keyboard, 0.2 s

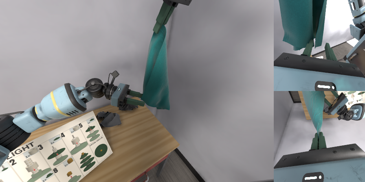R 70 -1 360, -31 87 38, -77 0 -64, 2. L 24 256 306, 97 18 -15, -15 0 -99, 40. Base. Head -6 34. Camera 1453, 0 57 82, 100 0 0

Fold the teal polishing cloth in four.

R> x2 L> d3 f1 x15
